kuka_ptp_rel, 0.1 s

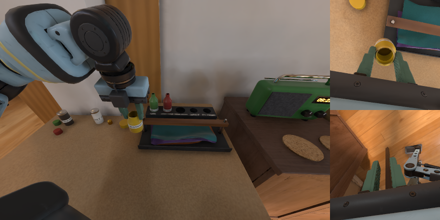R joints 140 111 -82 144 -76 105 -56, 268 -429 62, 1 0 -100, -100 -1 -1, 20. L joints 147 50 -81 122 103 -104 91, 452 217 154, 17 6 -98, 30 -96 -1, 35. Torso joints 222. Base. Head 22 38. Camera 250 32 373, 73 29 -62, 37 -93 0

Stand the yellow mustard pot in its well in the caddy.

L: PTP_REL {A1 -0.30, A2 -2.30, A3 -0.22, A4 -2.52, A5 -0.71, A6 0.05, A7 -0.77}
L: GRIP(29.5)
